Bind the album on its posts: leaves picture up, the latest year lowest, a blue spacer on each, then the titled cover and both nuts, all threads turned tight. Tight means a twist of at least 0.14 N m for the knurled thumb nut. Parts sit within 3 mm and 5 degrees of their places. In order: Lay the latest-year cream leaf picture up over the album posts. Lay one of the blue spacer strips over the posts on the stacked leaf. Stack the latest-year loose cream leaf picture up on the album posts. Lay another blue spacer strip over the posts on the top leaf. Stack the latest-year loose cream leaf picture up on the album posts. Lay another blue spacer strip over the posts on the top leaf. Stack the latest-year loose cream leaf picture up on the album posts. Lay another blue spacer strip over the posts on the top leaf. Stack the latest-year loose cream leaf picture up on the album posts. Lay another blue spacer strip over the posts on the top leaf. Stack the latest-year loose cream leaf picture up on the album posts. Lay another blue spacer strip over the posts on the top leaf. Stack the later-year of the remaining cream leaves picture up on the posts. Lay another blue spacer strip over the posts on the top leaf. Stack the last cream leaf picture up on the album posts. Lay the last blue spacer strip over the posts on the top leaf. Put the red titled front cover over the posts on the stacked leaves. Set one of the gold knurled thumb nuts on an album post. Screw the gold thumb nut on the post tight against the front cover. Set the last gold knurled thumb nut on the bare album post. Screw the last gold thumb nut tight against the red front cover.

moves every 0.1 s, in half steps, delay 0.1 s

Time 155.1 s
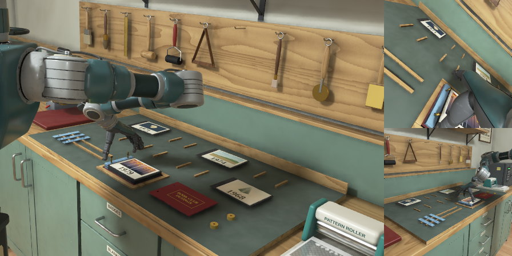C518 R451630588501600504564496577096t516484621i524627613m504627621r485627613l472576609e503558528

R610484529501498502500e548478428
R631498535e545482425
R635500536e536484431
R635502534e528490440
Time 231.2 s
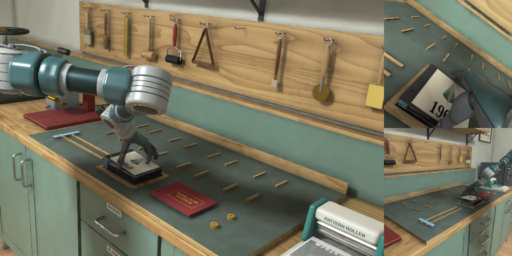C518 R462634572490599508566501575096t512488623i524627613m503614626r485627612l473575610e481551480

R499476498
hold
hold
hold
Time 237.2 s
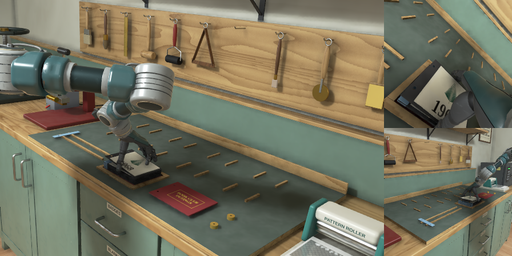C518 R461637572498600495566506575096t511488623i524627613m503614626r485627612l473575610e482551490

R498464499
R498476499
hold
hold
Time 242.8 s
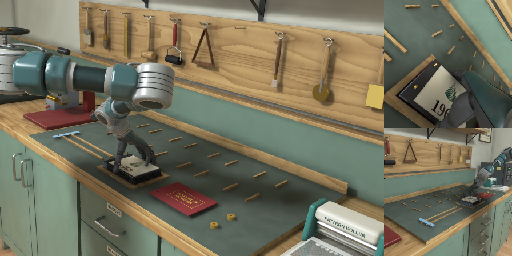C518 R461639571502599485566510575096t516478619i524627613m503622623r485627612l473576609e482552495

Rt499505502m500503499
hold
hold
hold
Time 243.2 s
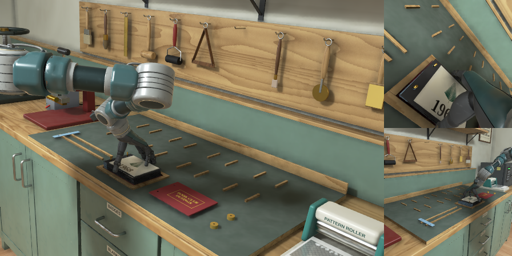C518 R461639571502599485566510575096t516482621i524627613m503626621r485627612l473576609e482552495

R498480499t499501500
R495460497t500501501
R495438497t500502501m501501499
R498428499t500502501
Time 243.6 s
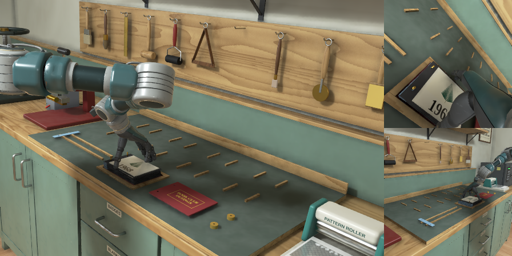C518 R460632571502599485566510575096t515484621i524627613m503626621r485627612l473576609e482551492

R501434502t499500500
R501450502t500499500
R499472502
R498490501499500498500
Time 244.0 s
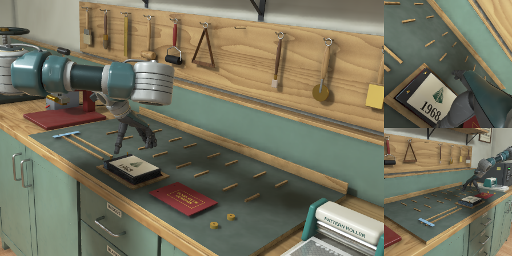C518 R461621572502599485566510575096t515484622i524627613m504627621r485627612l473576609e482549489

R498498499
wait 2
B500500499
B500500498
hold
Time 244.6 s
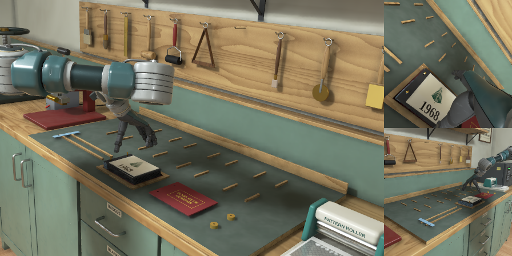C518 R461621571502599485566510575096t515483621i524627613m504627621r485627612l473576609e482549489

hold
hold
R480500516
R460502534502500499500
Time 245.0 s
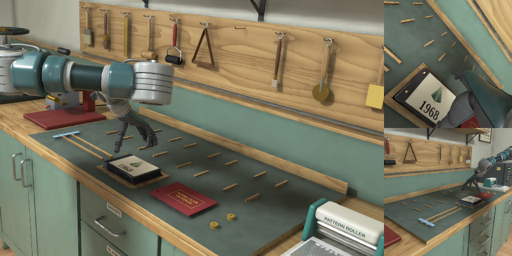C518 R461621571502599485566510574096t515483621i524627613m504627621r485627612l473576609e482549490

R434504559504500501500
R416506576506500500500
R403508588506498500500e477504636
R396508594506498500500e464502642
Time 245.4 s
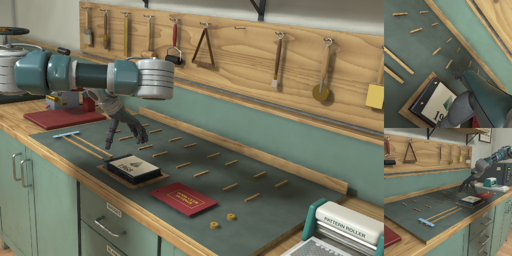C518 R450622582502599487566508575096t515483621i524627613m504627621r485627612l473576609e481550506

R395508597506500500500
R395508597506500500500
R395508597506498500500
R395508597508498500500e422514612
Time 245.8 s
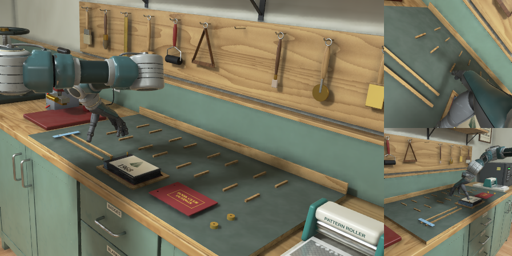C518 R426624605502600491566505575096t515483621i524627613m504627621r485627612l473576609e468553541

R395508597508500500500e413514604
R395506597508500500500e405516596
R395508597506500500500e400522585
R395508597506498500500e395518576
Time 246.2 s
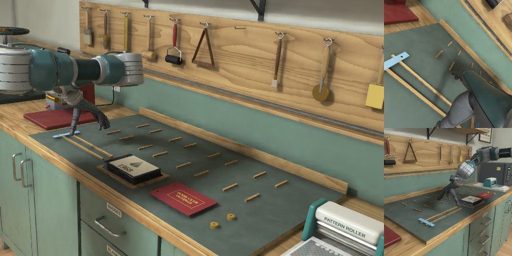C518 R408626623502600495565502576096t515483621i524627613m504627621r485627612l473576609e454555557

R396508594508498500500e388518568
R401508591508498500500
R421516573506500500500
R443524554506500500500
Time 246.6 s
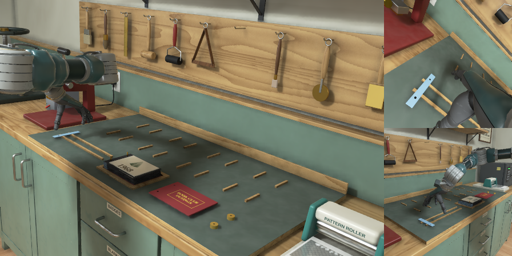C518 R385628645502600499565500576096t515483621i524627613m504627621r485627612l473576609e427560573

R469528530
R487524512
R496518501
R499512498
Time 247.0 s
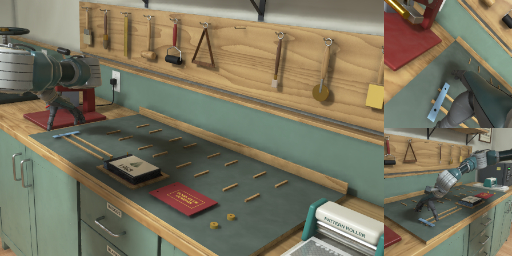C518 R379634651501600501565498576096t515483621i524627613m504627621r485627612l473576609e421564575

hold
hold
hold
hold
hold
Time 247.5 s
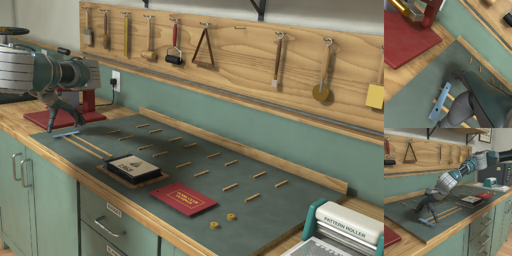C518 R379635651501600502565498576096t515483621i524627613m504627621r485627612l473576609e421564574

hold
R499500498
hold
hold
hold
Rt500504502
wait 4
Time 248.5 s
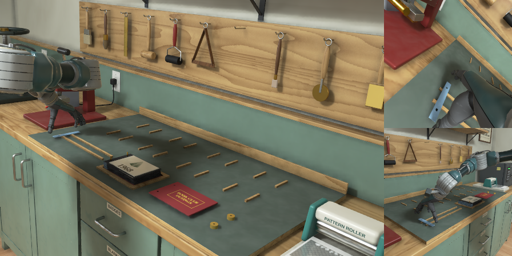C518 R379635651501600502565498576096t515487623i524627613m504627621r485627612l473576609e421564574

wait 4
R498510501
R497522503
R497530503e482514503
R496526501
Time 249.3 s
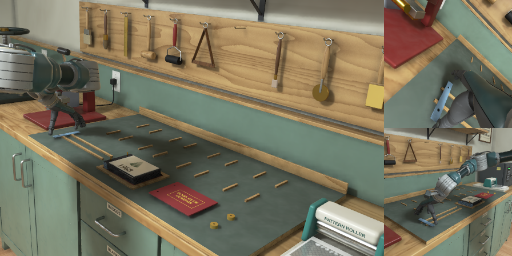C518 R379639651501600501565498576096t515487623i524627613m504627621r485627612l473576609e419566574

R498518499
R499514498
R499508498
hold
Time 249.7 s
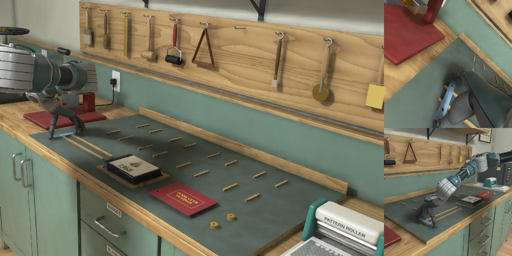C518 R379642651501600502565498576096t515487623i524627613m504627621r485627612l473576609e418568574

Rt500501500
Rt500502501
Rt499498499m500494502
Rt499495498
Rt499497499m500494502
Rt500498499m500494502
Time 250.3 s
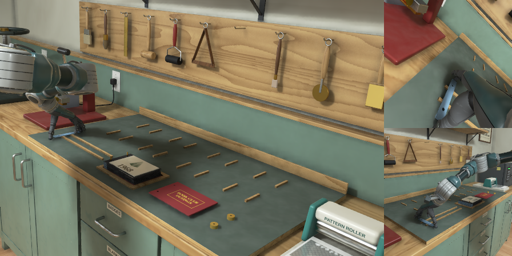C518 R379642651501600502565498576096t515485622i524627613m504621622r485627612l473576609e418568574

Rt500502501m500494502
Rt501503501m500494502
Rt501503501m500494501
Rt501503501m500494501
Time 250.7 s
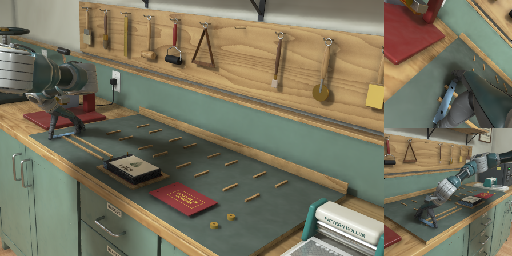C518 R379642651501600502565498576096t515486622i524627613m504614625r485627612l473576609e418568574

Rt501506502m500494501
Rm500494501
hold
Rt499506502
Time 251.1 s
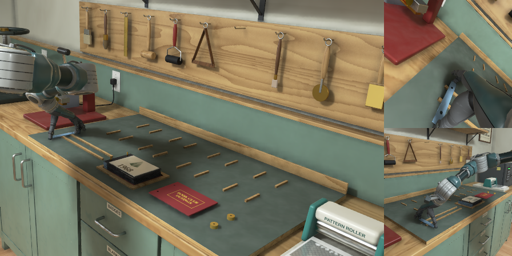C518 R379642651501600502565498576096t516486622i524627613m504613624r485627612l473576609e418568574

Rt498506502
hold
R498502499
R498506499
hold
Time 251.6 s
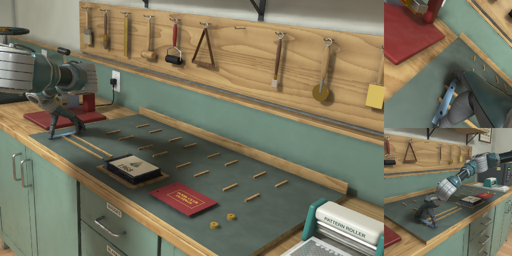C518 R379642651501600502565498576096t515486622i524627613m504612624r485627612l473576609e418568574

R499502498
R499490498t502505502
R499474498
R501454498t502505502
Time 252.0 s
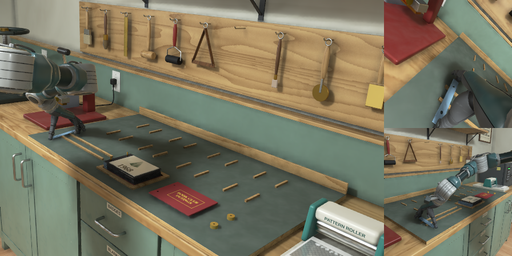C518 R379642651501600501565498576096t515487623i524627613m504610625r485627612l473576609e418568574

R504442493t500504501
R509444487t498504501e525466499
R512456484t496504501e526472497
R511476488t495504501e518484497
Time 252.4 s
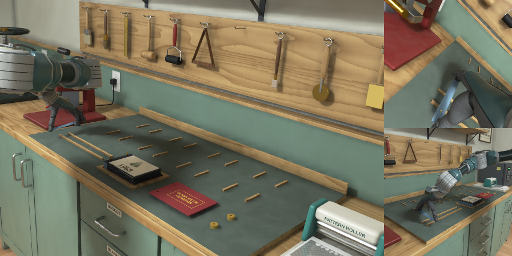C518 R380632650501600502565498576096t517488623i524627613m504611625r485627612l473576609e422563574

hold
hold
R496498499
hold
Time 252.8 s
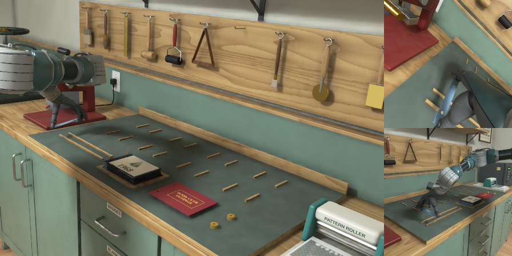C518 R382629649501600502565498576096t512488623i524627613m504611625r485627612l473576609e425560574

hold
R511488487
R525478472501502502500
R552480450499502502500
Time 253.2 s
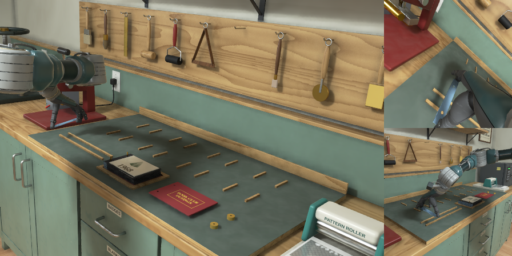C518 R382628648501600502565498576096t512488623i524627613m504611625r485627612l473576609e426560574

R571492429499500504500e594486456
R588498414499498504500e609488439
R594498408497500505500e612488426
R596500406497500505500e605488418
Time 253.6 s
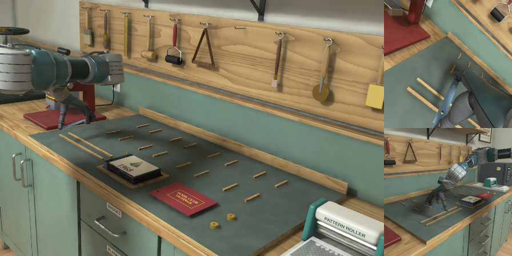C518 R398626633499600502565499576096t512488623i524627613m504611625r485627612l473576609e449557561

R596500406497500505500
R596500406497500505500
R596500406497500505500
R596500406e579486377
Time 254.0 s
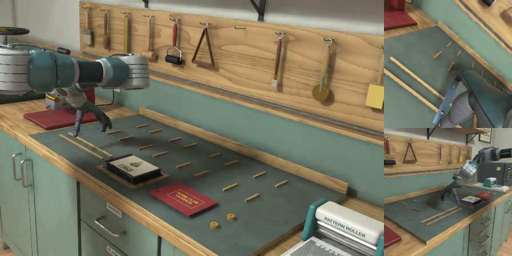C518 R418626614495600501565503576096t512488623i524627613m504611625r485627612l473576609e468555540

R596500406499500504500e567484370
R591498411499500504500e555484367
R584500417497500505500
R568500433
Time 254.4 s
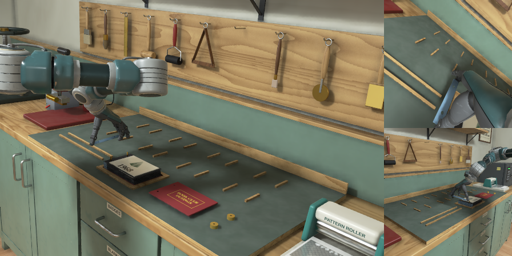C518 R437626596492600501564505576096t512488623i524627613m504611625r485627612l473576609e480552514

R550502448499500502500
R530504466
R519506480
R508508491
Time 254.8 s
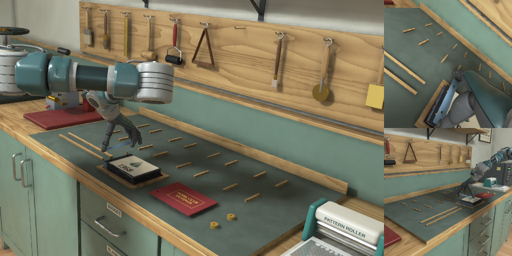C518 R447627586490599500564507576096t512488623i524627613m504611625r485627612l473576609e482552502

R503508495
hold
hold
hold
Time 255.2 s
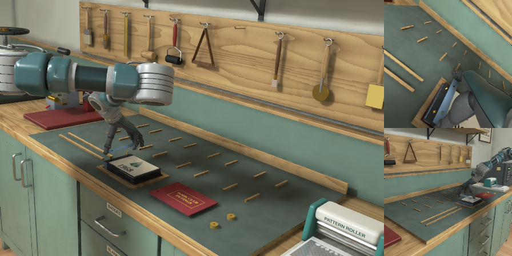C518 R448628585490600500564507576096t512488623i524627613m504611625r485627612l473576609e482552501

R493508504499500502500
R488520508497498505500
R488524508497498505500
R490522503
R496514499501500502500
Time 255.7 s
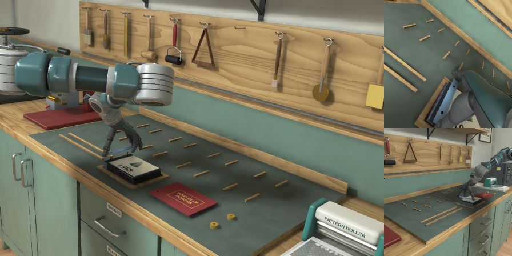C518 R447631586487599498563509577096t512488623i524627613m504611625r485627612l473576609e482553503

R499508498
R501506498
R501508498
R499510498t504503501
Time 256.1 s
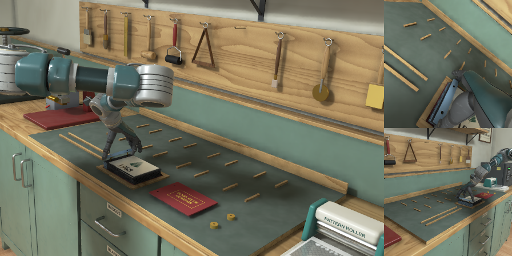C518 R447634587487599499563509577096t512488623i524627613m504610624r485627612l473576609e481554503

R499512496t507503501
R497518497
R497522497t502502501
R495516497t496501500
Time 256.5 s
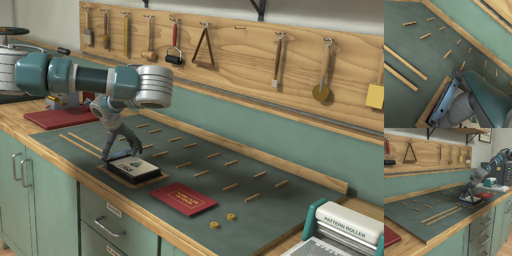C518 R447635587487599499563509577096t518489623i524627613m504612624r485627612l473576609e481555504

Rt494503500m501495501
Rl499501500
hold
Rt500502501l499502499
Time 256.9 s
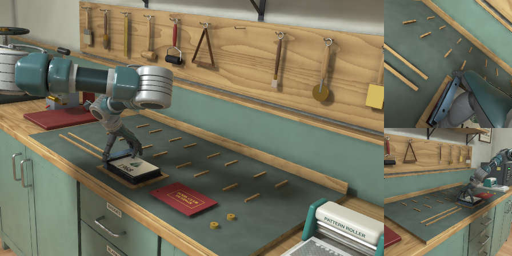C518 R447636587488599499564509577096t514488622i524627613m504612624r485627612l473576609e481555504

R496496495
R496484495e502488491
R496464499l500498501e502482491
R489452505500500500500l501498501
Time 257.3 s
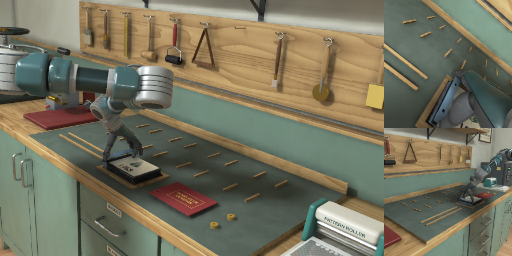C518 R447636586487599498563510577096t514487623i524627613m504612624r485627612l472578608e481554504

R471460523501500496500
R450476542502500491500
R436490558503502489500t500503501m500497501
R428496562503502489500
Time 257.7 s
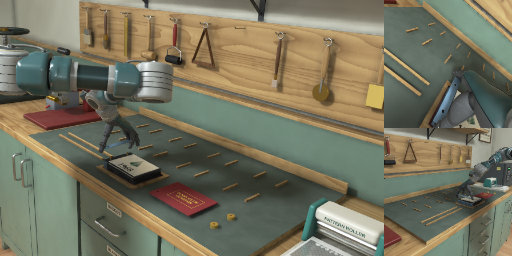C518 R441628592490600499564507577096t514487622i524627613m504610624r485627612l473576609e479553515

R427498563502502487500e461508609
R429502558504500486500e455508603
R441514548503500489500e457512583
R457530533502500493500e468520555
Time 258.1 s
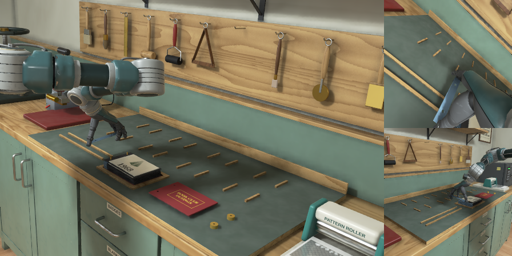C518 R429628604498600501565501576096t515486622i524627613m504610624r485627612l473576609e473554532

R478532517e481520528
R491528505e491516511
R498518499
R497510497
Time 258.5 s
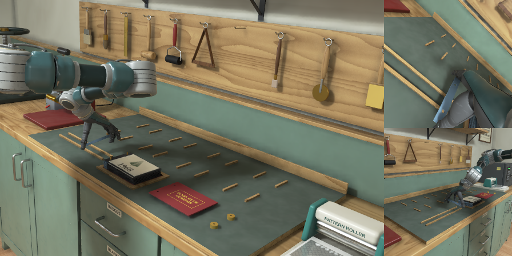C518 R423635609501600501565498576096t515486622i524627613m504610624r485627612l473576609e468559540

R498504499
hold
hold
hold
